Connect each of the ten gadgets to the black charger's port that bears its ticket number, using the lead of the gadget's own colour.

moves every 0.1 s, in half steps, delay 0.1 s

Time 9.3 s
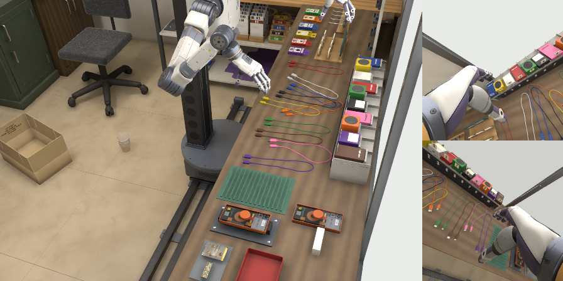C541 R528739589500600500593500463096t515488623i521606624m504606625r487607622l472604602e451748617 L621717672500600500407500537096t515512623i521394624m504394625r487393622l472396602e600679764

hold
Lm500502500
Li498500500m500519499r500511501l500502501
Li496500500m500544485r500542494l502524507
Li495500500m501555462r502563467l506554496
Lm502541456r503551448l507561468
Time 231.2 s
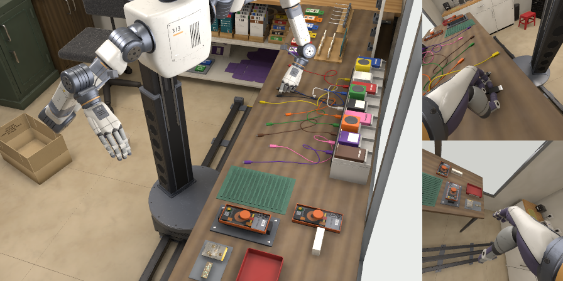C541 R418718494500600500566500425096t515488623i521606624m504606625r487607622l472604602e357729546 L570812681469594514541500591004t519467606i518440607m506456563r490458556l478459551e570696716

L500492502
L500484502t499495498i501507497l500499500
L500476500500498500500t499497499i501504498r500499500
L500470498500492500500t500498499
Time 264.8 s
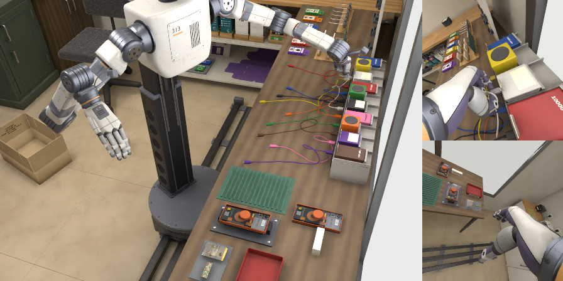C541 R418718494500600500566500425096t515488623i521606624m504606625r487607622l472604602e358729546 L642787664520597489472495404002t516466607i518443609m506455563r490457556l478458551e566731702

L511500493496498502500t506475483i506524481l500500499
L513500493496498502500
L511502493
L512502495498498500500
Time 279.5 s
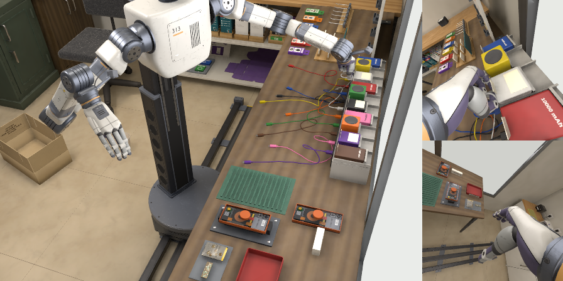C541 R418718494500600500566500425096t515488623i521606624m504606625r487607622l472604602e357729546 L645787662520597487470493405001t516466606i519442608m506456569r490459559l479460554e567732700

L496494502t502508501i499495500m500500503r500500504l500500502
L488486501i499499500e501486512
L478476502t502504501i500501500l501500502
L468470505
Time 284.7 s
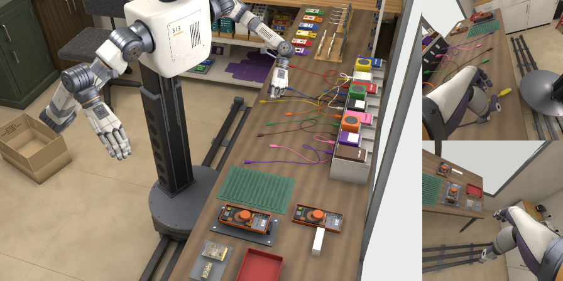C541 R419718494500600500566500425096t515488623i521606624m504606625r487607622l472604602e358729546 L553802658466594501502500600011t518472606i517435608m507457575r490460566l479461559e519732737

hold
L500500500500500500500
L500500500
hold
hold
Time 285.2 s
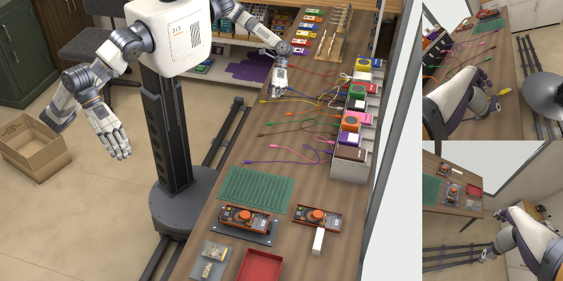C541 R419718494500600500566500425096t515488623i521606624m504606625r487607622l472604602e358729546 L553803659466594499496500600011t518472606i517435608m507457575r490460566l479461559e517732737

L486514497500498500500
L472526497500496500500
L470530499500496500500
L476528500
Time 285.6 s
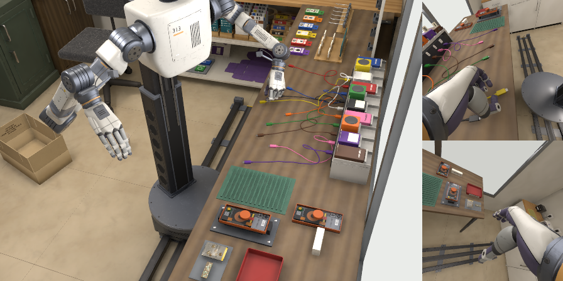C541 R419718494500600500566500425096t515488623i521606624m504606625r487607622l472604602e358729546 L549806658466594498494500600011t518472606i517435608m507457575r490460566l479461559e515733737

L488524499
L496518498
L498514500
L500512500
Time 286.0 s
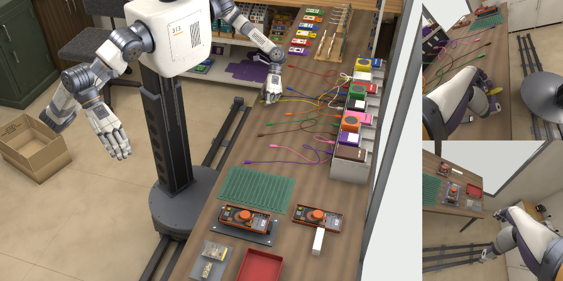C541 R419718494500600500566500425096t515488623i521606624m504606625r487607622l472604602e358729546 L547811658466594498494500600011t518472606i517435608m507457575r490460566l479461559e512735736

L500510500
L500508500
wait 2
Lt500495501i501504501
hold
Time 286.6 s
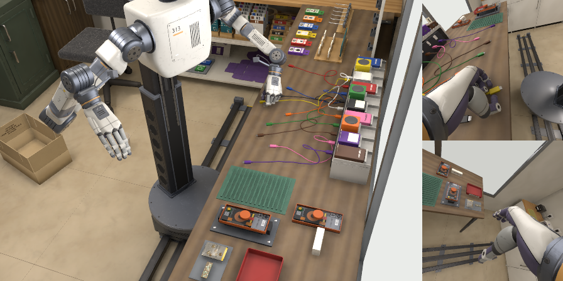C541 R418718494500600500566500425096t515488623i521606624m504606625r487607622l472604602e358729546 L547812658466594498494500600011t518472606i518435607m507457575r490460566l479461559e512736736

L500504500i500505500
Li500505500
L500504500t499498500i500505500
Lt499502500i500505500
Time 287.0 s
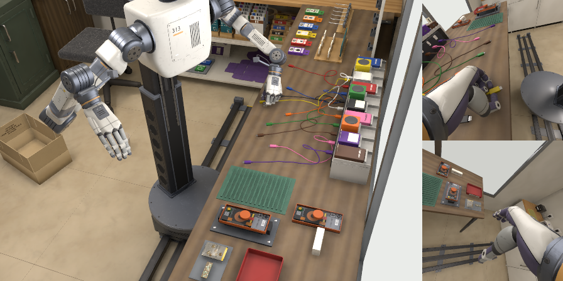C541 R418718494500600500566500425096t515488623i521606624m504606625r487607622l472604602e358729546 L547812658466594498494500600005t518468606i518440608m507457575r490460566l479461559e512736736

Lt499501500i500501500
L500502502t500498499i501502499m500500499r500500499
Lt500494498i501504498m500500497r500500497l500500497
L500504502t500493497i501506497l501500497
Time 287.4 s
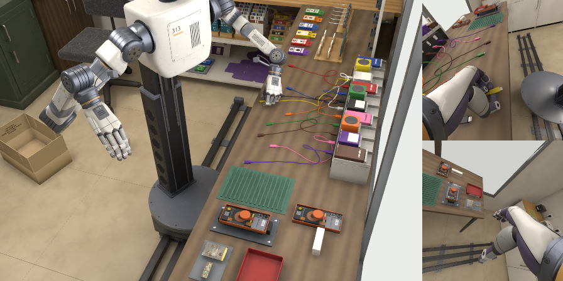C541 R419718494500600500566500425096t515488623i521606624m504606625r487607622l472604602e357729546 L547812658466594498494500600004t518468606i519442608m507457574r490460566l479461559e512736736

Lm500500497r500500497
L498504500t500493497i501508496m500500497r500500497l501499497
Lm500500497
L500504500m500500497r500500497
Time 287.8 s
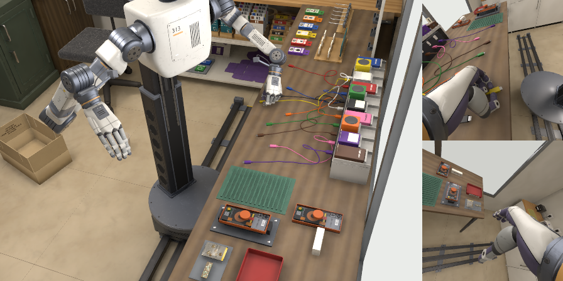C541 R418718494500600500566500425096t515488623i521606624m504606625r487607622l472604602e358729546 L547812658466594498494500600002t518466606i518442607m507456571r490460562l479461556e512736736

Lm500500497r500500497l500500498
hold
Lm500500497r500499498l500500498
hold
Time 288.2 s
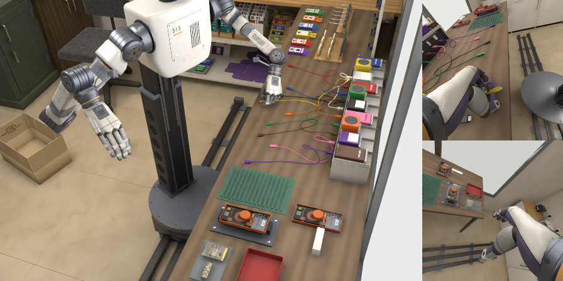C541 R419718494500600500566500425096t515488623i521606624m504606625r487607622l472604602e358729546 L547812658466594498494500600002t518466606i518442607m507456566r491460558l479460553e512736736

Lm500500497r499499498l500499499
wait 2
L500498500m500499499r500498499l500499499
L500492500
L500484500t500494498i501507497
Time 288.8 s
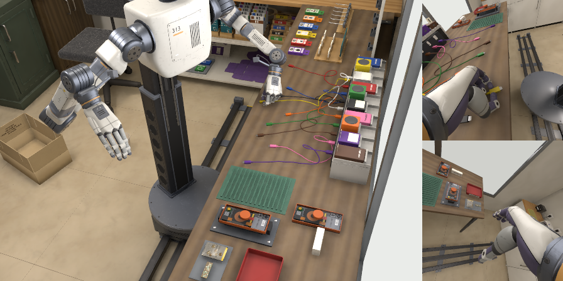C541 R419718494500600500566500425096t515488623i521606624m504606625r487607622l472604602e358729546 L547812658466594498494500600002t518466606i518442608m507456563r490458556l478459551e512736736

L500476500t500497499i501505498
L502466502500494500500t501498499i501504498m500500501r500500501l500500501
L504458504500488500500
L513446507500476500500t500498499m500500502e463486512
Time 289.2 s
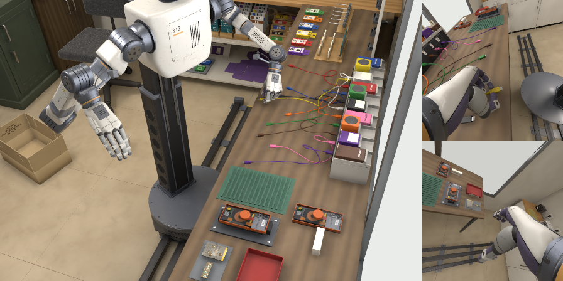C541 R419718494500600500566500425096t515488623i521606624m504606625r487607622l472604602e358729546 L547807658466594498493500600002t518466606i518442608m507455563r490457556l478458551e511733737

L523436510500464500500r500501501l501501501e436504502
L542432518500448500500e410530482
L559432527500436500500t500497498i501505497e404550463
L567444532498430500500t500496498m500500499r500499499l500499500e426542463
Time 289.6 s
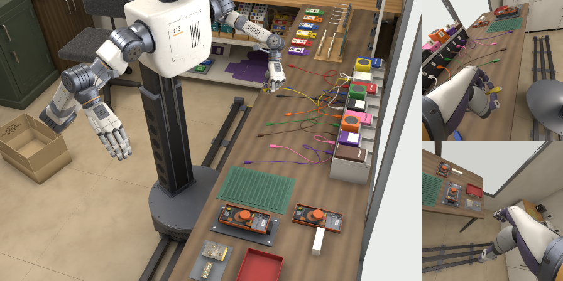C541 R419718494500600500566500425096t515488623i521606624m504606625r487607622l472604602e358729546 L552795660468594489468500595002t518466606i519442608m507455565r490458557l478459552e499734738

L575456533498426500500t500495498i501506497l500499499
L579466533500426500500i501507496
L581472532500426500500t501494497i501508496m500500499
L581480532500426498500t501493497
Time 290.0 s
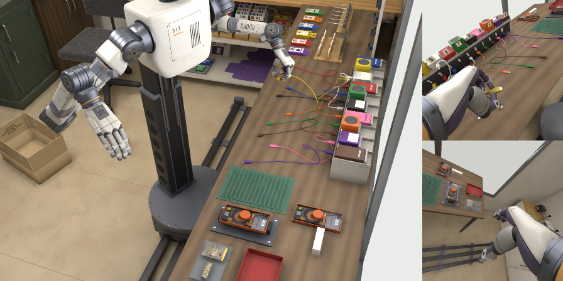C541 R419718494500600500566500425096t515488623i521606624m504606625r487607622l472604602e358729546 L567785666477594474425501566002t518466606i519442608m507455564r490457557l478458551e488741732

L583484532500426498500r499500499e500550456
L585490530500426498500
L587494528500426498500
L589498526502428498500
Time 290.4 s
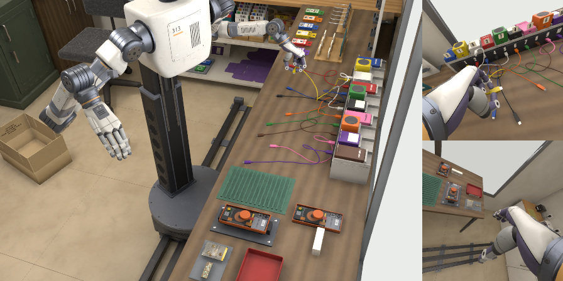C541 R419718494500600500566500425096t515488623i521606624m504606625r487607622l472604602e358729546 L585781673495594465402501519002t519466606i518443608m507455563r490457556l478458551e488750723

L591500525502426500500
L591502523502426500500
L592506521502428498500
L594510519502428498500
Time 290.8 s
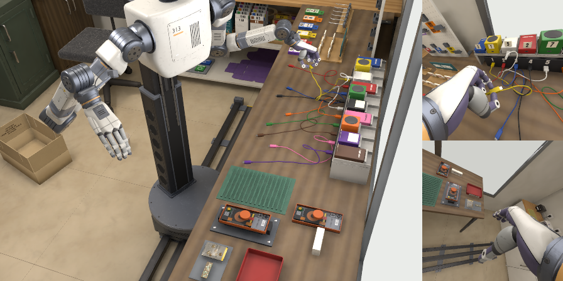C541 R419718494500600500566500425096t515488623i521606624m504606625r487607622l472604602e358729546 L604781679513593467406502467002t519466606i518443608m507455563r489457556l478458551e498763708

L594512515502428500500
L596516513502428500500
L593518507502434500500
L585518502504444500500
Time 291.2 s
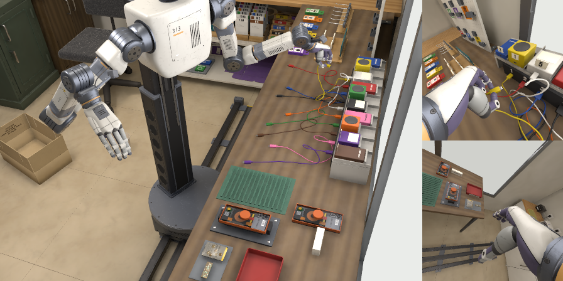C541 R419718494500600500566500425096t515488623i521606624m504606625r487607622l472604602e358729546 L624783683528593478434502425002t519466606i518443608m507455563r489457556l478458551e517770688

L568516498504456500500e577484444
L552516493502468500500
L533512493502480500500
L516506494502490500500t500494497i501507496
